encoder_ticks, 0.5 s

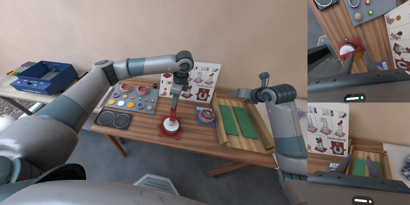R joints 28 39 -8 116 -147 89 22, 692 -396 192, 71 0 -71, -1 -100 0, 60. L joints 80 13 -79 100 -99 100 163, 554 -27 187, 0 0 -100, 98 -22 0, 42. Torso joints 805. Base. Camera 132 13 666, 64 13 -76, 20 -98 0
2364,2488,1952,3365,374,3060,2302,60,2955,2194,1154,3186,925,3191,3898,42,805,0,0,2048

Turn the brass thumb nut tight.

2364,2488,1952,3366,374,3061,2303,60,2980,2199,1122,3187,947,3161,3180,27,805,0,0,2048
